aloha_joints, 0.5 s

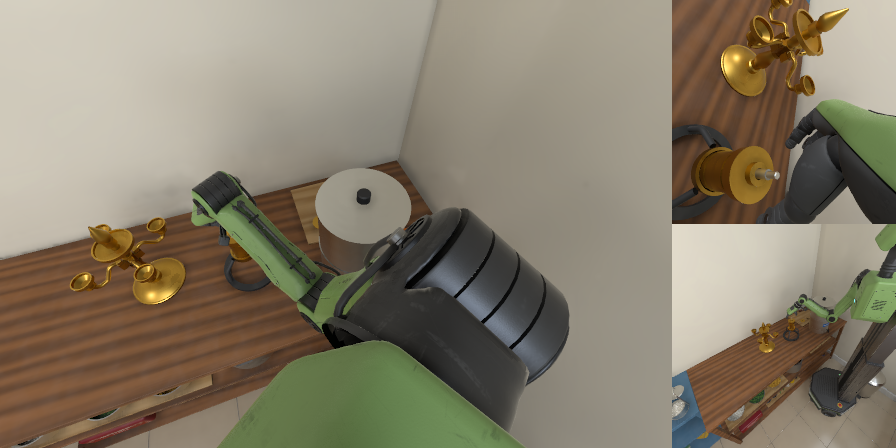R joints 20 1 101 -86 -43, 567 -191 255, 9 -43 -90, 82 54 -17, 54, tips 15 0 125, 15 94 125, 7 45 70, -10 41 62. Torso joints 863. Base. Camera 96 -55 846, 35 -44 -83, -78 -63 0
[0.346, 0.017, 1.762, -1.504, -0.752, 0.57, 0.015, 0.000, 0.125, 0.015, 0.094, 0.125, 0.007, 0.045, 0.070, -0.010, 0.041, 0.062, 0.863, 0.000, 0.000, 0.000]

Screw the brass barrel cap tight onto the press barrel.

[0.369, 0.019, 1.751, -1.544, -0.743, 0.57, 0.015, -0.001, 0.125, 0.015, 0.094, 0.125, 0.007, 0.044, 0.074, -0.010, 0.041, 0.065, 0.863, 0.000, 0.000, 0.000]
